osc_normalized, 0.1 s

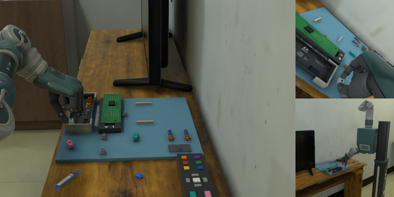R 355 -86 64, 6 -1 -100, 98 -18 7, 1, tips 15 35 124, 16 59 125, 6 44 67, -10 41 60, -21 40 55. Base. Camera 253 -1047 516, 27 88 -39, 95 -30 -1

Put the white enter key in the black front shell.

[0.021, 0.054, 0.005, -0.002, -0.002, 0.172, 1.00, 0.000, 0.000, 0.000, 0.000, 0.000, 0.000, 0.000, 0.000, 0.000, 0.000, 0.000, 0.000, 0.000, 0.000, 0.000, 0.000, 0.000, 0.000]
